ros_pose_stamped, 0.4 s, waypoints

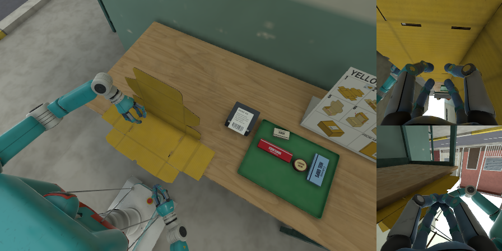R 299 -150 750, 54 84 -1, -57 38 73, 4, tips 0 -9 123, 6 0 124, 0 9 124, -6 0 123. L 520 58 880, -4 -57 -82, 70 57 -43, 30, tips 0 22 123, 22 0 123, 0 -22 123, -22 0 123. Base. Camera 337 -332 1632, 32 22 -92, 49 -87 -4
right_pose: {position: {x: 0.2988, y: -0.1497, z: 0.7497}, orientation: {x: -0.065, y: 0.708, z: 0.552, w: 0.435}}
right_gripper: {position: 0.0043}
right_thumb: {thumb_x: 0.0000, thumb_y: -0.0088, thumb_z: 0.1234}
right_index: {index_x: 0.0056, index_y: 0.0000, index_z: 0.1238}
right_middle: {middle_x: 0.0000, middle_y: 0.0089, middle_z: 0.1237}
right_ring: {ring_x: -0.0055, ring_y: 0.0000, ring_z: 0.1234}
left_pose: {position: {x: 0.5202, y: 0.0583, z: 0.8803}, orientation: {x: 0.366, y: 0.881, z: -0.285, w: 0.096}}
left_gripper: {position: 0.0298}
left_thumb: {thumb_x: 0.0000, thumb_y: 0.0216, thumb_z: 0.1230}
left_index: {index_x: 0.0222, index_y: 0.0000, index_z: 0.1228}
left_middle: {middle_x: 0.0000, middle_y: -0.0216, middle_z: 0.1228}
left_ring: {ring_x: -0.0223, ring_y: 0.0000, ring_z: 0.1226}
base: {forward: 0.0000, left: 0.0000, turn_left: 0.000}

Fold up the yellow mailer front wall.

right_pose: {position: {x: 0.3242, y: -0.0759, z: 0.7427}, orientation: {x: -0.053, y: 0.708, z: 0.546, w: 0.444}}
right_gripper: {position: 0.0000}
right_thumb: {thumb_x: 0.0000, thumb_y: -0.0046, thumb_z: 0.1206}
right_index: {index_x: -0.0006, index_y: 0.0000, index_z: 0.1201}
right_middle: {middle_x: 0.0000, middle_y: 0.0028, middle_z: 0.1205}
right_ring: {ring_x: -0.0004, ring_y: 0.0000, ring_z: 0.1206}
left_pose: {position: {x: 0.5361, y: 0.0212, z: 0.8212}, orientation: {x: 0.379, y: 0.875, z: -0.287, w: 0.091}}
left_gripper: {position: 0.0292}
left_thumb: {thumb_x: 0.0000, thumb_y: 0.0214, thumb_z: 0.1230}
left_index: {index_x: 0.0221, index_y: 0.0000, index_z: 0.1229}
left_middle: {middle_x: 0.0000, middle_y: -0.0218, middle_z: 0.1229}
left_ring: {ring_x: -0.0221, ring_y: 0.0000, ring_z: 0.1225}
